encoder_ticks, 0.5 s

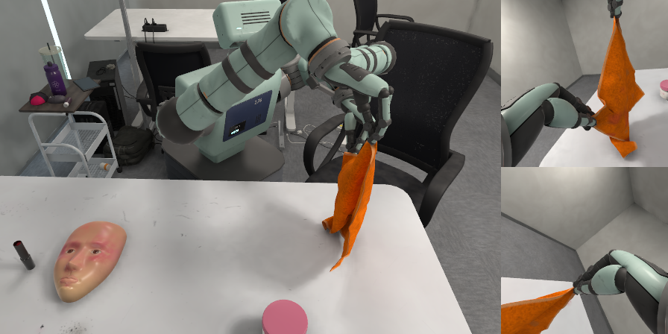R joints 123 58 -54 65 98 -103 64, 657 -221 302, 34 -3 -94, 94 0 34, 0, tips 12 36 105, 18 40 105, 4 41 107. L joints 120 40 -66 95 -143 85 -102, 560 -98 159, 22 -52 -82, -97 -8 -21, 0, tips 14 -36 106, 19 -44 106, 4 -34 103. Torso joints 170. Camera 881 -682 603, -59 54 -61, 68 73 0
3448,2707,1432,2792,3167,873,2772,0,12,36,105,18,40,105,4,41,107,3413,2501,1291,3134,426,3011,885,0,14,-36,106,19,-44,106,4,-34,103,170

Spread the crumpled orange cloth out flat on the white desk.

3369,2683,1476,2721,3079,1083,2580,0,15,60,96,16,27,99,4,32,101,3534,2534,1218,3024,467,3035,648,0,15,-59,96,16,-27,98,4,-31,101,170
